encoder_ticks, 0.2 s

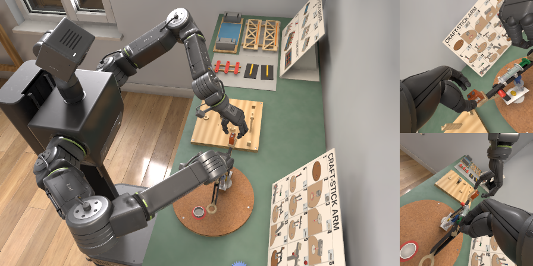R joints 118 40 -116 96 -46 51 139, 514 -87 192, 1 0 -100, 16 99 0, 0, tips 12 35 104, 20 41 105, 5 42 105, -8 35 51, -18 34 46. L joints 119 34 -110 108 77 -63 70, 542 72 201, 0 0 -100, -99 17 0, 30, tips 12 -18 105, 19 -60 105, 6 -60 105, -8 -34 56, -18 -33 50. Torso joints 655. Base. Camera 604 -599 1014, -16 62 -77, 98 20 -5
3389,2503,732,3140,1520,2626,3629,0,12,35,104,20,41,105,5,42,105,-8,35,51,-18,34,46,3399,2434,795,3275,2922,1328,2839,30,12,-18,105,19,-60,105,6,-60,105,-8,-34,56,-18,-33,50,655,0,0,2048

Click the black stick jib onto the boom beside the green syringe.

3382,2502,728,3142,1516,2617,3627,0,13,39,103,20,40,104,5,40,104,-8,34,51,-17,34,46,3382,2435,786,3286,2893,1339,2860,30,12,-18,105,19,-60,105,6,-60,105,-8,-34,55,-17,-33,50,655,0,0,2048
